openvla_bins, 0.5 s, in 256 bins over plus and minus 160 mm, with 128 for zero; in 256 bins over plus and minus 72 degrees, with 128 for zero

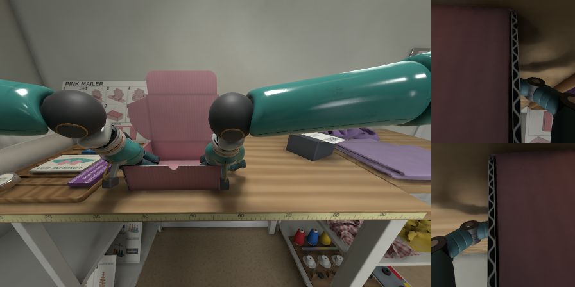R 17 75 423, -3 49 87, -100 -1 -3, 6, tips 0 -13 130, 12 11 130, -12 11 131. L -213 78 421, 0 52 85, -100 1 0, 6, tips 0 12 130, 12 -12 130, -12 -12 131. Base. Head 0 22. Camera 243, 0 -93 -37

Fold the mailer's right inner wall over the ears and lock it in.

128 128 128 128 128 128 70 128 117 129 128 139 129 128 139 128 128 128 128 128 128 128 70 128 141 129 128 118 129 128 118 128 128 128 128 128 128
